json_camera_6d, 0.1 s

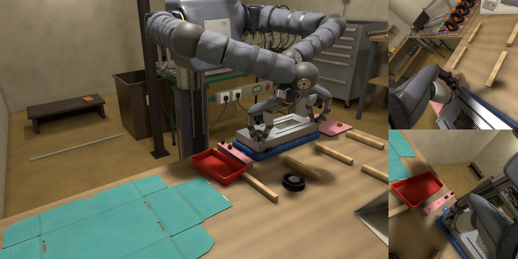R 196 23 852, 5 90 43, -79 -23 57, 3, tips 15 36 124, 24 55 125, 6 53 125, -10 43 56, -22 41 51. L 416 -38 962, 4 91 42, -100 4 2, 4, tips 15 -36 124, 24 -55 125, 6 -55 125, -10 -43 56, -22 -42 51. Base. Camera 468, -4 -90 -43
{"right": {"position": [0.196, 0.023, 0.852], "rotation": [-0.612, 0.373, -0.698, -0.789, -0.229, 0.569], "gripper": 0.003, "thumb": [0.015, 0.036, 0.124], "index": [0.024, 0.055, 0.125], "middle": [0.006, 0.053, 0.125], "ring": [-0.010, 0.043, 0.056], "little": [-0.022, 0.041, 0.051]}, "left": {"position": [0.416, -0.038, 0.962], "rotation": [-0.002, 0.417, -0.909, -0.999, 0.038, 0.019], "gripper": 0.004, "thumb": [0.015, -0.036, 0.124], "index": [0.024, -0.055, 0.125], "middle": [0.006, -0.055, 0.125], "ring": [-0.010, -0.043, 0.056], "little": [-0.022, -0.042, 0.051]}, "base": [0.000, 0.000, 0.000]}

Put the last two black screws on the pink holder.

{"right": {"position": [0.195, 0.022, 0.850], "rotation": [-0.585, 0.369, -0.723, -0.810, -0.215, 0.546], "gripper": 0.000, "thumb": [0.017, 0.048, 0.120], "index": [0.022, 0.048, 0.123], "middle": [0.006, 0.050, 0.122], "ring": [-0.010, 0.043, 0.056], "little": [-0.021, 0.041, 0.051]}, "left": {"position": [0.416, -0.041, 0.961], "rotation": [0.039, 0.420, -0.907, -0.998, 0.058, -0.017], "gripper": 0.000, "thumb": [0.017, -0.049, 0.120], "index": [0.023, -0.048, 0.122], "middle": [0.006, -0.050, 0.123], "ring": [-0.010, -0.043, 0.056], "little": [-0.021, -0.041, 0.052]}, "base": [0.000, 0.000, 0.000]}
